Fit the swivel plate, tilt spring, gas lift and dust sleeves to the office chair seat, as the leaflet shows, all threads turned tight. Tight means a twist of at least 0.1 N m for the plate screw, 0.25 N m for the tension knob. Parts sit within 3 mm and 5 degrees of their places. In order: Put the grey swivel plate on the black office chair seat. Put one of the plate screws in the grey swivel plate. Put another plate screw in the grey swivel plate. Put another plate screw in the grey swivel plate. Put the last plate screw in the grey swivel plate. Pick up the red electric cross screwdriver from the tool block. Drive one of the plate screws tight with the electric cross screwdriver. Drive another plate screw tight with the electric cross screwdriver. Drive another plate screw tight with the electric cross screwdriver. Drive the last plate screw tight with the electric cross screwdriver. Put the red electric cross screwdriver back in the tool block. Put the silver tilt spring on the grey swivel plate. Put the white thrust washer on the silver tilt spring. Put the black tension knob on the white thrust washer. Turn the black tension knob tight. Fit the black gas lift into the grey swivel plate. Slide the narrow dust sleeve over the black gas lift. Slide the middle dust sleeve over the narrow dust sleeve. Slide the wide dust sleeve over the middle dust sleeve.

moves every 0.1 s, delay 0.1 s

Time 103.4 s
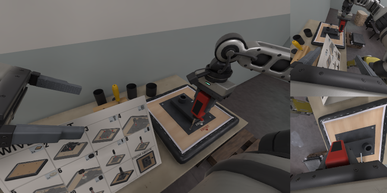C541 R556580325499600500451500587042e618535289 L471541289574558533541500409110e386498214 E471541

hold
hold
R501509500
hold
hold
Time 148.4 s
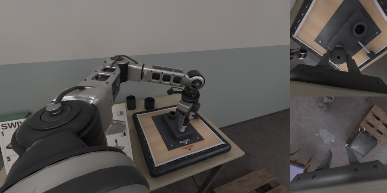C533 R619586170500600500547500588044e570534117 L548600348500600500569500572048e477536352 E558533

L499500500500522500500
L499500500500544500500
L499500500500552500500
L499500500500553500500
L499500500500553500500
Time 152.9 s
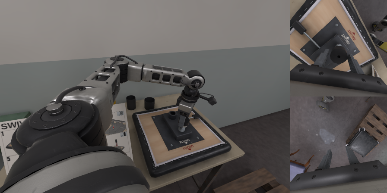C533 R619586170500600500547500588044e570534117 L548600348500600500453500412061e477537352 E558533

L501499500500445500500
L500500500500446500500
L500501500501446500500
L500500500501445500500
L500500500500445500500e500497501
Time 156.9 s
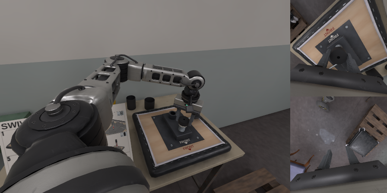C533 R619586170500600500547500588044e570534117 L548600347500600500422500563049e477536352 E558533

L500499502500551500500
L500499502500532500500
hold
hold
hold
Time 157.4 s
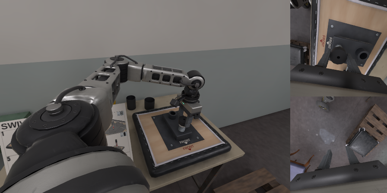C533 R619586170500600500547500588044e570534117 L548600348500600500471500596049e477536352 E558533

L500499501500499500511
L500499501500494500500
L500500501500475500500e500496501
L500500500500455500500
L501500500500446500500
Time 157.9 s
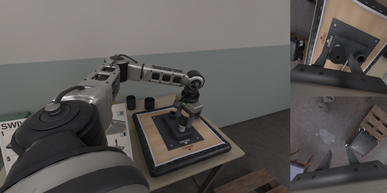C533 R619586170500600500547500588044e570534117 L548600348500600500447500585060e477536352 E558533

L500500500500445500500
L500500500500445500500
L500500500500445500500
L500500500500445500500e500497501
L500500500500445500500
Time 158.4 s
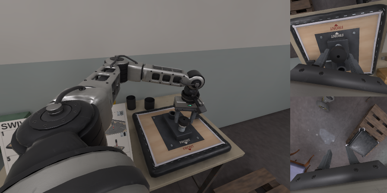C533 R619586170500600500547500588044e570534117 L548600348500600500400500497060e477536352 E558533

L500499500500446500500
L500500500500446500500
L500501500500445500500
L500500500500445500500
L500500500500445500500
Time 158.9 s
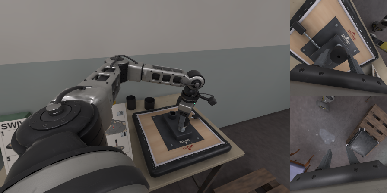C533 R619586170500600500547500588044e570534117 L548600348500600500452500412060e477536352 E558533

L500500500500445500500e500497501
L500500500500445500500
L500499500501445500500
L499500500500445500500
L500500500500445500500
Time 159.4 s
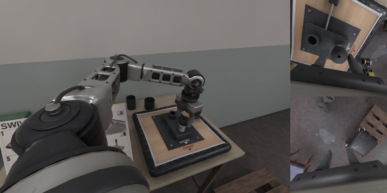C533 R619586170500600500547500588044e570534117 L548599348500600500552500415060e477536352 E558533

L501500500500445500500
L501500500500445500500e502499500
L500500500500445500500
L500500500500446500500
L499501499500446500500
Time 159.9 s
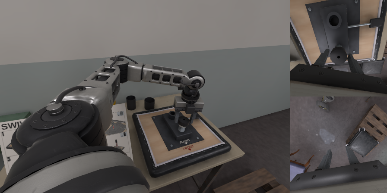C533 R619586170500600500547500588044e570534117 L548600348500600500600500503060e477537352 E558533

L499500500500445500500e501497501
L500500500500445500500
L501500500500449500460
L500500500500469500460
L500500500500495500460
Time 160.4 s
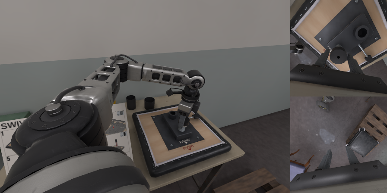C533 R619586170500600500547500588044e570534117 L548599348500600500554500584049e477536352 E558533

L500500500500523500490
L500500500500544500490
L500500500500554500490
L500500500500555500500
L499500500500555500500e500496501
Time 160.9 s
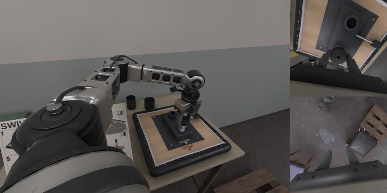C533 R619586170500600500547500588044e570534117 L548599348500600500593500535049e477537351 E558533

L499499500500555500500
L499499500500555500500
L499499500500555500500
L499499500500555500500
L498499500500555500500
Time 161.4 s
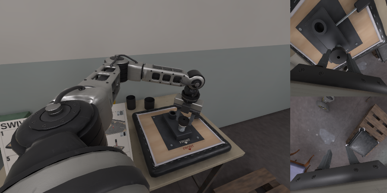C533 R619586170500600500547500588044e570534117 L549599348500600500578500437049e477536351 E558533

L498499500500555500500
L498499500500555500500e500496501
L498499500500555500500
L498499501500555500500
L498499501500555500500
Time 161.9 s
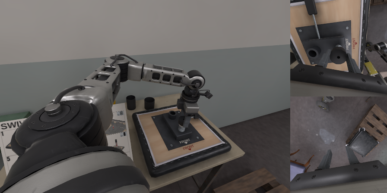C533 R619586170500600500547500588044e570534117 L549600347500600500484500401049e477536351 E558533

L498499501500555500500
L498499501500555500500
L498499502500554500500e499496501
L498499502500554500500
L498499502500555500500
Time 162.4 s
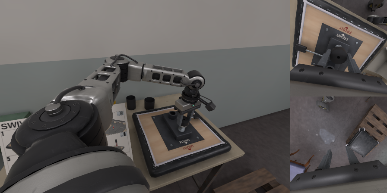C533 R619586170500600500547500588044e570534117 L549600347500600500407500464049e477536352 E558533

L499499502500555500500
L499499502500555500500
L499499502500555500500
L499499502500555500500
L500499502500554500500e499497501
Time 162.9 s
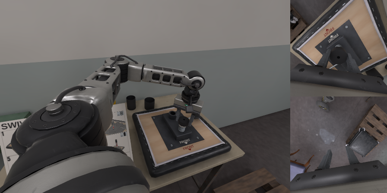C533 R619586170500600500547500588044e570534117 L548600347500600500423500563049e477536352 E558533

L500499502500551500500
L500499502500532500500
hold
hold
L500499501500500500500
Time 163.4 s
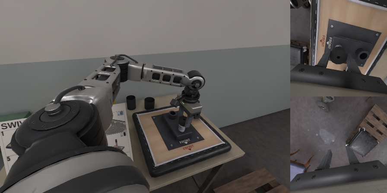C533 R619586170500600500547500588044e570534117 L548600347500600500471500596049e477536352 E558533

L500499501500500500511
L500499501500498500500
L500499501500494500500
L500500500500475500500
L500500500500455500500
L500500500500447500500
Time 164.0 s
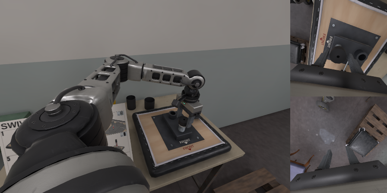C533 R619586170500600500547500588044e570534117 L548599348500600500455500589060e477536352 E558533

L500500500500446500500e499497501
L500500500500445499500
L500499500500445499500
L500500500500445500500
L500500500500445500500
